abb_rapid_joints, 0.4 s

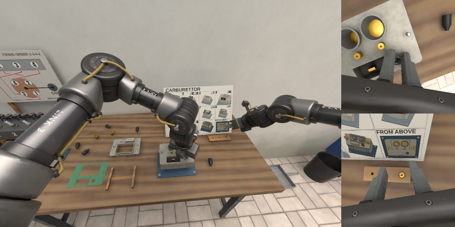R joints 98 40 -117 90 -36 -9 -66, 688 -265 964, 53 25 -81, 42 -91 0, 38. L joints 103 -1 -111 106 -64 -7 -7, 474 -16 958, 22 -9 -97, -40 -92 0, 13. Torso joints 769. Base. Camera 135 10 1476, 77 9 -63, 12 -99 0
T_ROB_R: MoveAbsJ [97.5,40.1,-116.6,90.2,-35.8,-9.5,-66.3], vmax, fine, tool0;
T_ROB_R: g_MoveTo 38.2;
T_ROB_L: MoveAbsJ [103.1,-1.2,-111.5,106.4,-64.0,-7.1,-7.1], vmax, fine, tool0;
T_ROB_L: g_MoveTo 12.9;
Set_torso [769.0];
Set_base [0.0,0.0,0.0];

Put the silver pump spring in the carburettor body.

T_ROB_L: MoveAbsJ [103.1,-1.2,-111.5,106.4,-64.0,-7.1,-7.2], vmax, fine, tool0;
T_ROB_L: g_MoveTo 27.9;
